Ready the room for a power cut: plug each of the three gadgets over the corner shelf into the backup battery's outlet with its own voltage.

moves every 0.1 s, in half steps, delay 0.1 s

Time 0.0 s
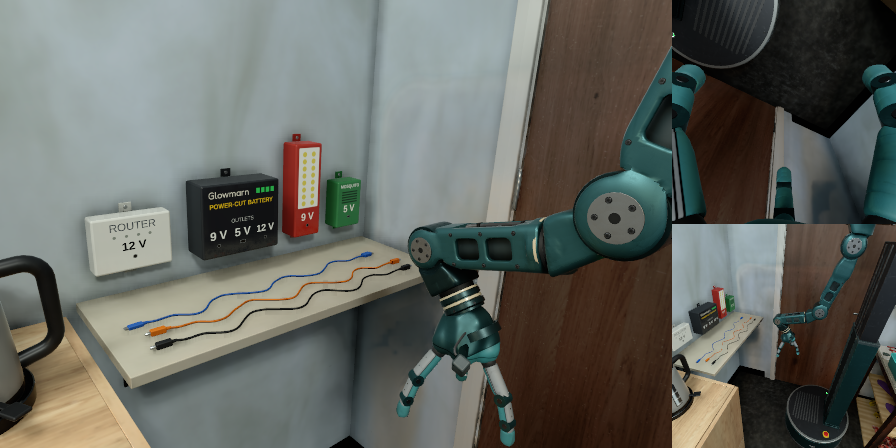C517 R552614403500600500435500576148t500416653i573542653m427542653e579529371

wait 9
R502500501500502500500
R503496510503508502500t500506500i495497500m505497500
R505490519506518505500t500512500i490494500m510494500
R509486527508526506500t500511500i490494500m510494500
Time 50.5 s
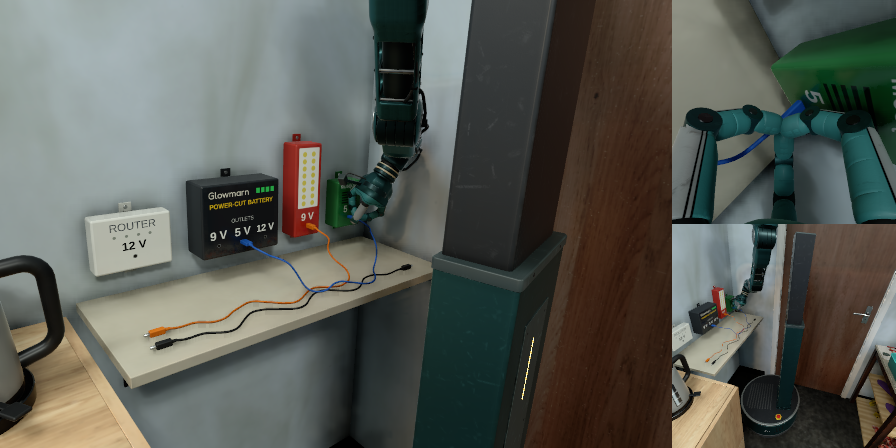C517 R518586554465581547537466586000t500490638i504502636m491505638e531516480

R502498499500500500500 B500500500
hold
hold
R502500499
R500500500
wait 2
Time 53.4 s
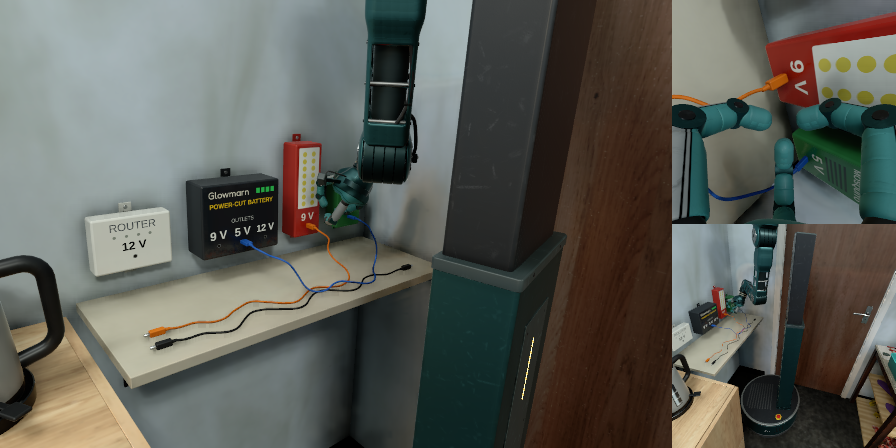C517 R497576528450572548513452586026t500479636i518511637m481511636e523529452

R432498416510468502500
R433502415508466501500
R433502418506464501500
R429500419503464500500
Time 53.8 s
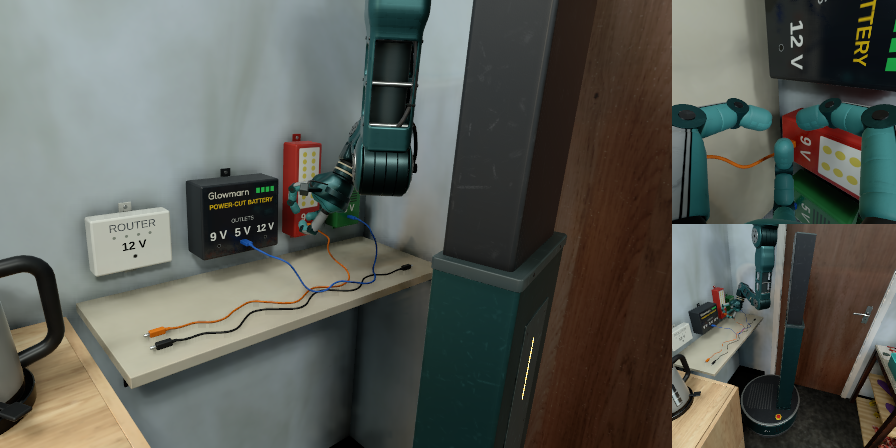C517 R482576509438568539493445583026t500479636i518511637m481511636e520531437

R430498420502466499500
R430498420500466497500
R430500420500464497500
R431508419500462497500
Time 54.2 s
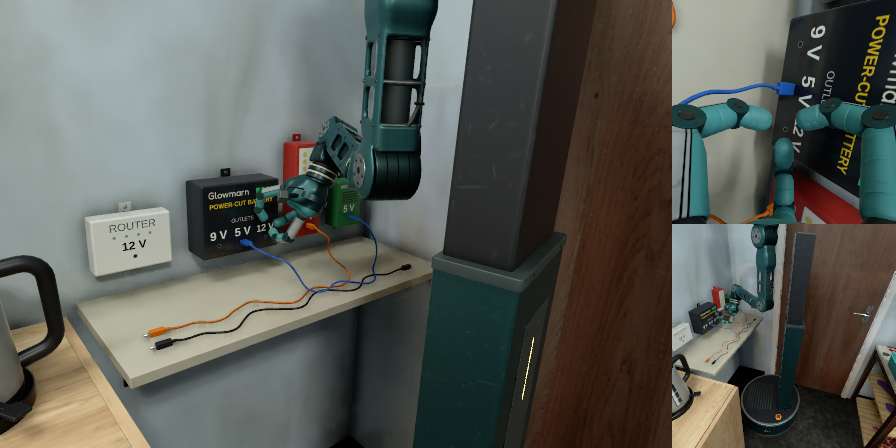C517 R466575491431569523470445578026t500479636i518511637m481511636e521531430

R436520418499462496500
R439534419498462494500
R442542423496462493500
R445546426497464490500
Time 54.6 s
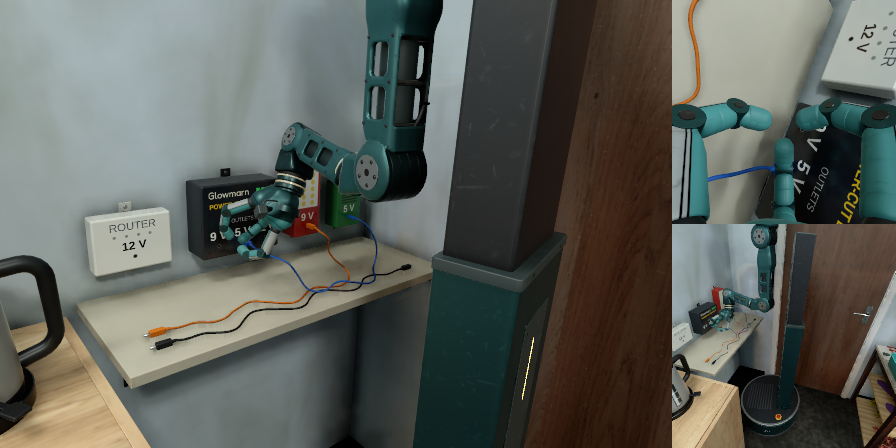C517 R452581473431572503447447567026t500479636i518511637m481511636e523531429

R446544428495464488500
R443536428494464487500
R443526428495466484500
R446518425496468480500
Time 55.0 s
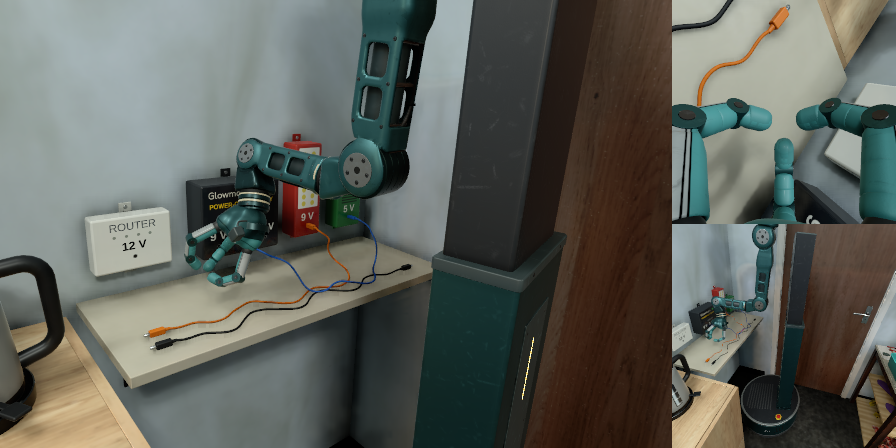C517 R441590456440578483427455551026t500479636i518511637m481511636e517531435

R456516427497470477500
R467518431495472475500
R482528450495478478500
R495540475496486483500
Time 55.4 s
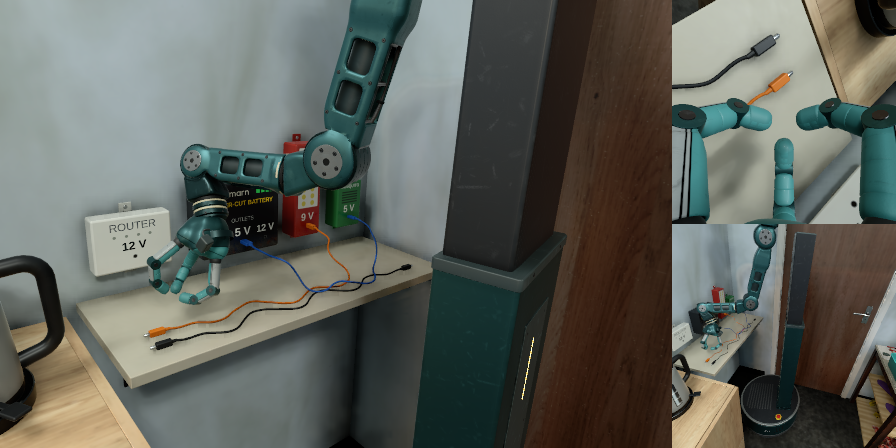C517 R432594440459586470411470535026t500479636i518511637m481511636e503529440

R502534493497492490500
R503516500
hold
hold
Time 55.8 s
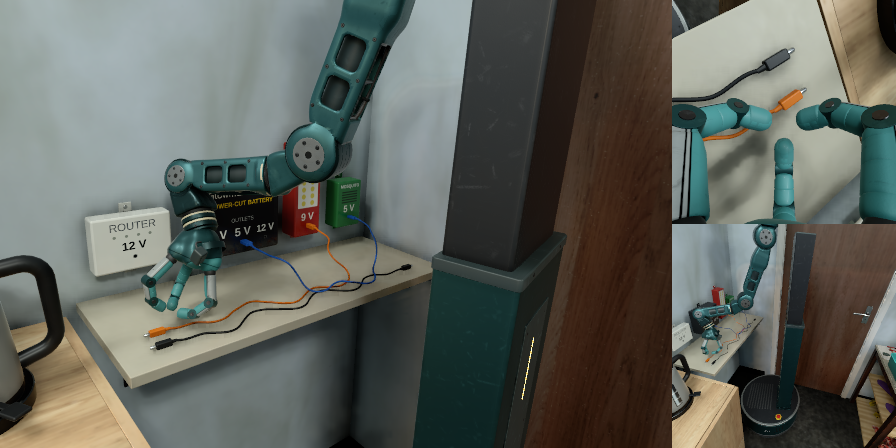C517 R433600439466588466408476530026t500479636i518511637m481511636e495527442

R500500497
R498510494
R497520490500498500500
R494526489
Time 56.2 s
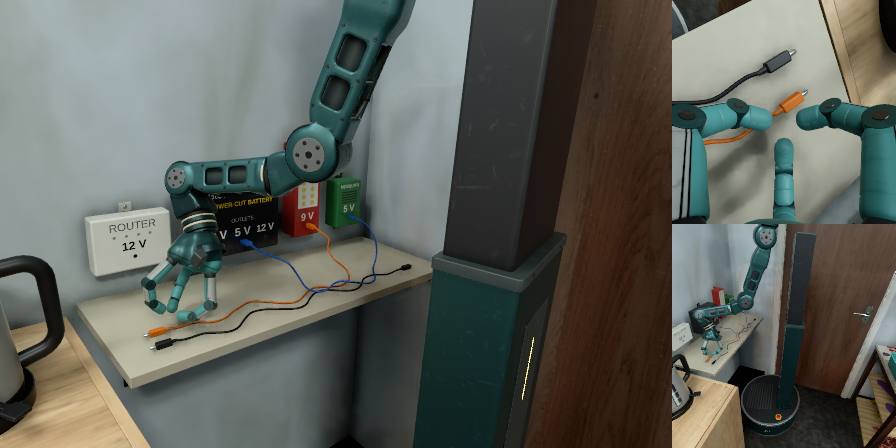C517 R433602438466588466408476530026t500479636i518511637m481511636e495527442

R491526489501498502500
R492522491
R495516494
R497508497
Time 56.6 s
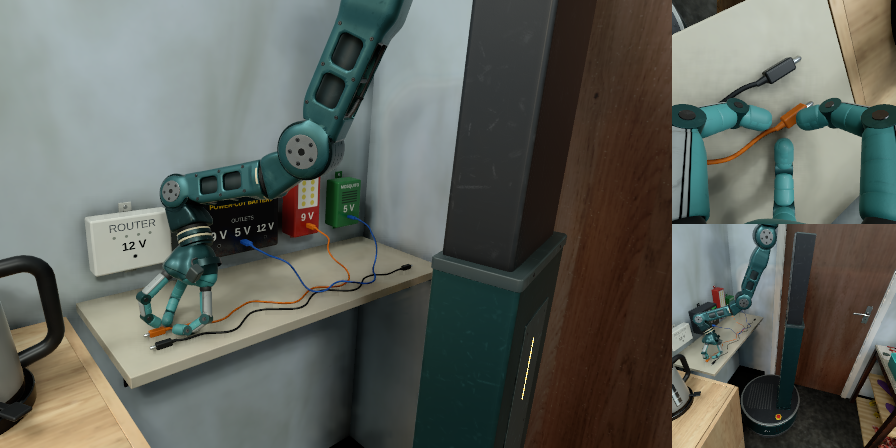C517 R431607435466588466407476529026t500479636i518511637m482511636e492526442

Rm500500501
hold
Rt500499501
Rt500502501i497499500m502499501
Rt500504501i496497500m504498501
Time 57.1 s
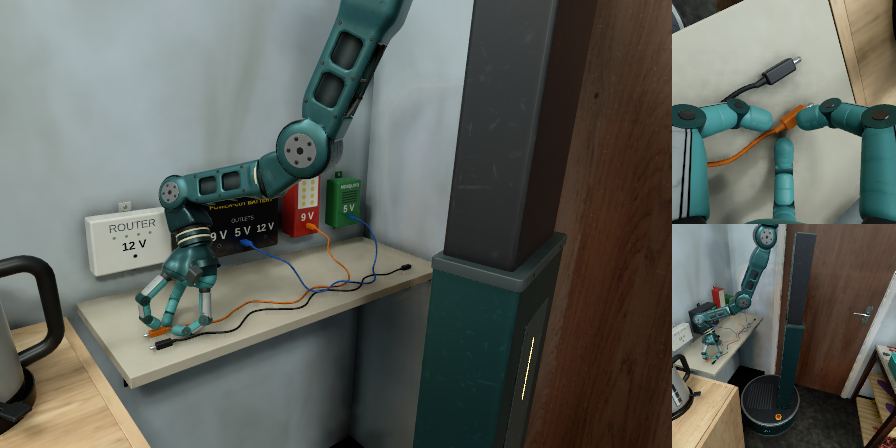C517 R431607435467588466407476529025t500479636i518511637m482510636e491525442

R499506498
Rt500504501i495497500m504498501
R500506500t500504501i496497500m504498501
Rt500504500m504498500
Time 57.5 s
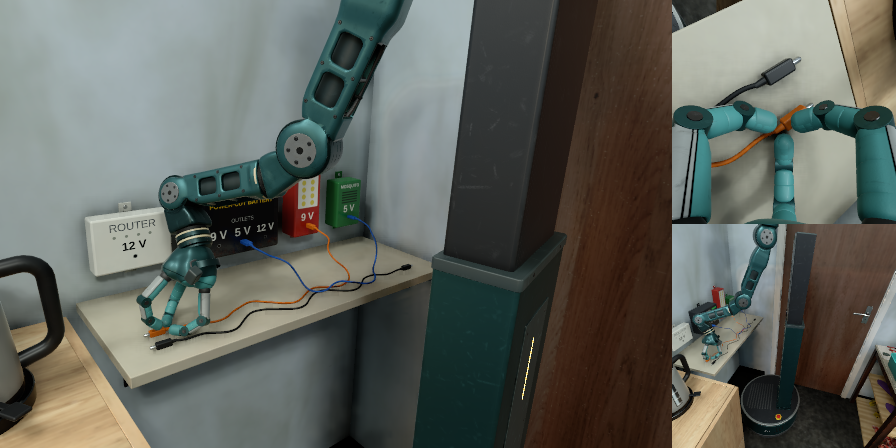C517 R431607435466588466407476529015t500485636i514508637m486508637e491525442

Rt500503498i494497497m505497497
Rt500509493i485491490m513492489
Rt500513490i480488484m518489484
Rt500510493i487492491m515492488
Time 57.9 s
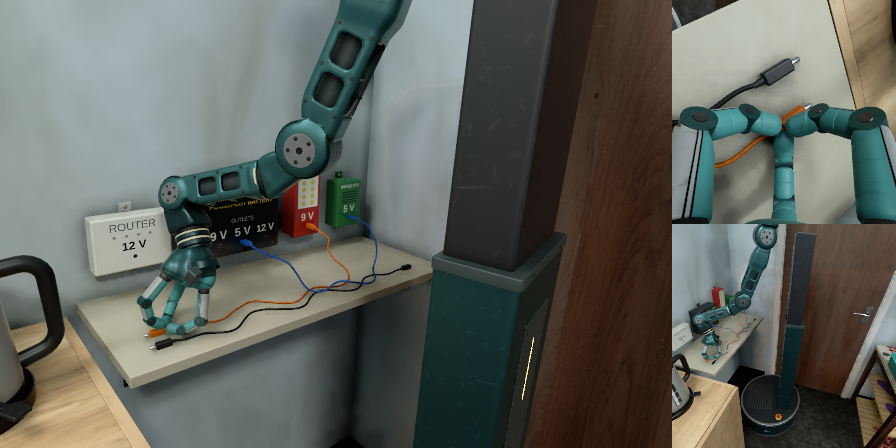C517 R431607435466588466407475529003t500489635i506504631m491505635e491525442

Rt500506496i494497498m509495493
Rm509495494
R502500499t500511492i488493492m516491487
R502496499t500516488i483490486m521488480
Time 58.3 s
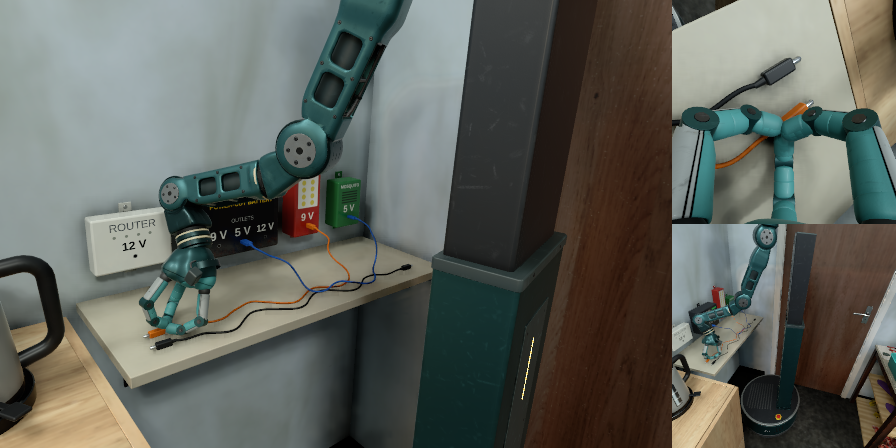C517 R431607435466588466407475529001t500490635i505503632m491505635e491525442

R502488499t500516487i483490485m522488479
R503478500t500514489i486492488m519489483
R501470502t500512491i487493490m517490486
R500468500
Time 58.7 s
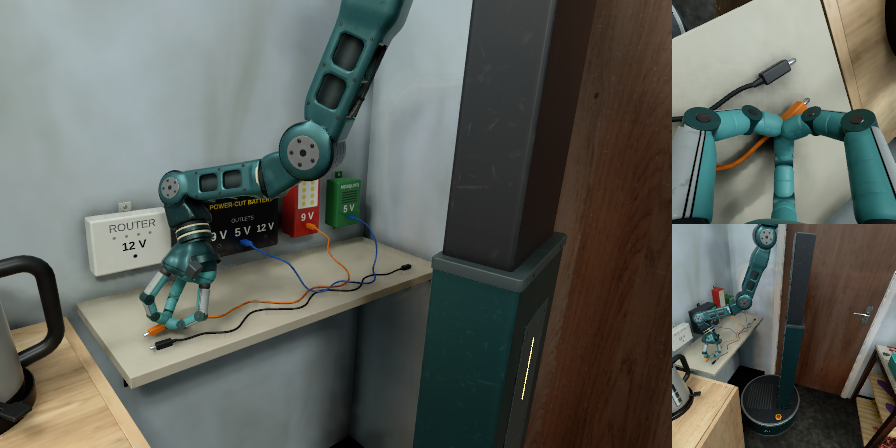C517 R431604435466588466407476529000t500490636i505503633m491505636e493526441

R500478500m517490485
Ri487492489
hold
hold
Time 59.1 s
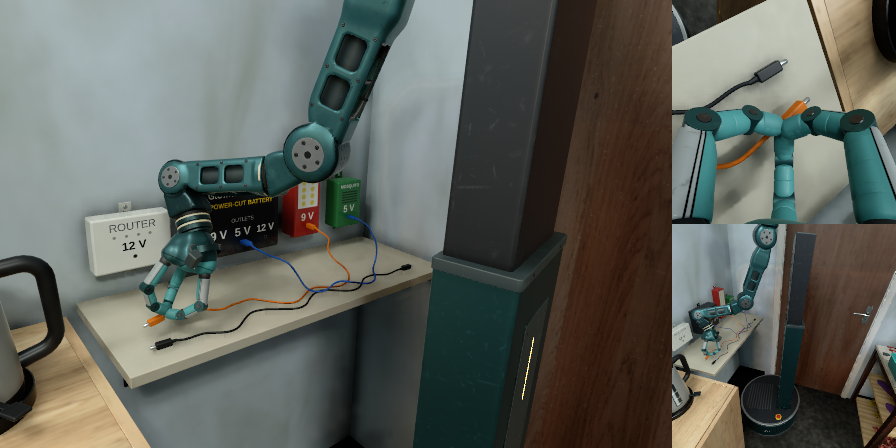C517 R431600435466588466407476529000t500490636i505503634m491505637e495527441

hold
hold
hold
R497476500500504503500t500513490
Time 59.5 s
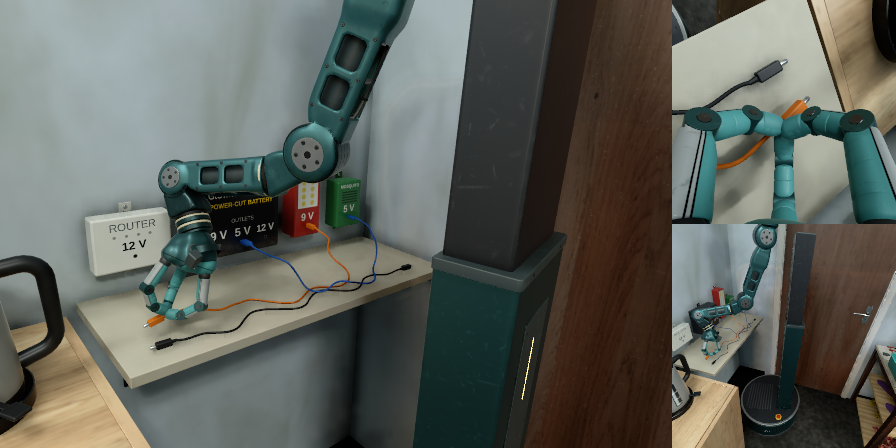C517 R431600435466588466407476529000t500490636i505503634m491505637e494527441

R496454501502510506500
R502454509504520507500
R510466518502528509500t500514489i484491486m520489482
R517478527499534506500i485491486
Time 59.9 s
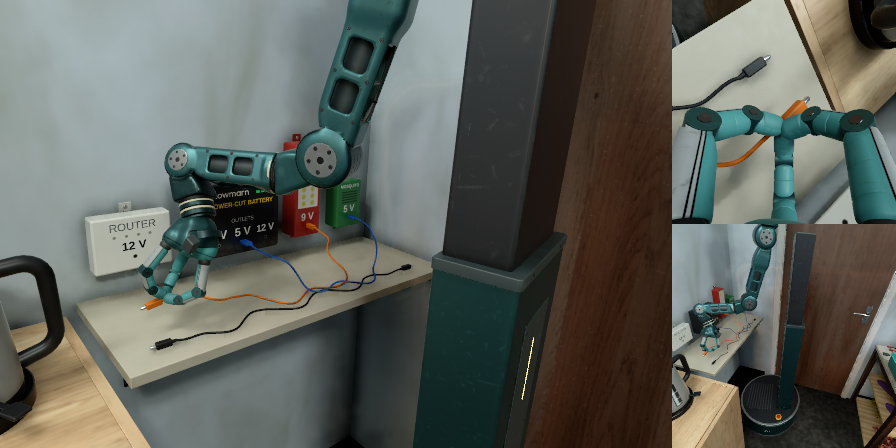C517 R431592437459587472412471538000t500491636i505503634m491505637e500528439

R520486530498536504500t500513490i486492488m518490484
R520490530498536504500
R518492529498536504500
R520492528500536503500
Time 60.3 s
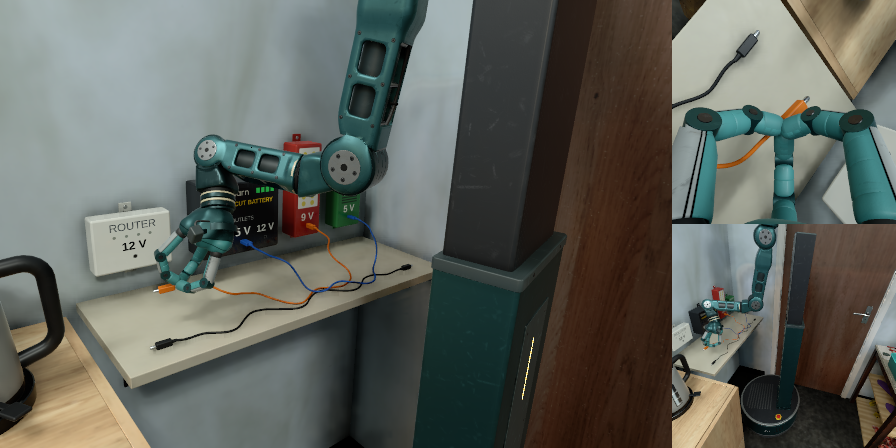C517 R434589443451585482424469558000t500491637i504503634m491505637e510530437

R520492528500536503500
R517490527498534504500
R517490530500534503500
R517490530500536503500
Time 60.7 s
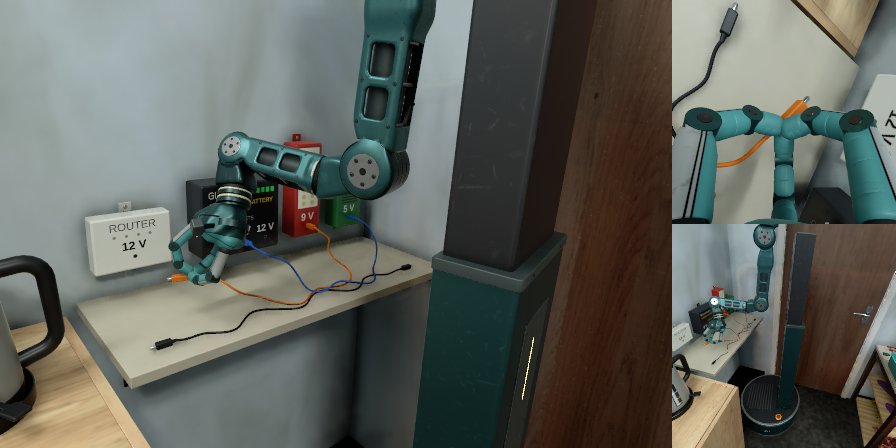C517 R439587450445584496446468578000t500491637i504503634m491505637e517531434

R518492529500536503500
R518492529500536503500
R518490529501536504500
R518492529501536504500
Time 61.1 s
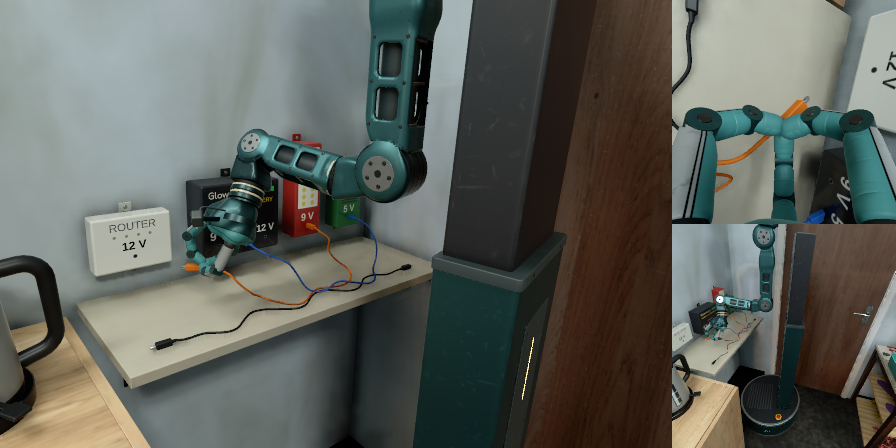C517 R442585457445583511469468590000t500491637i504503634m491505637e523531431

R517492527498536504500
R517492527498534504500
R518492529500534503500
R517492530500536503500
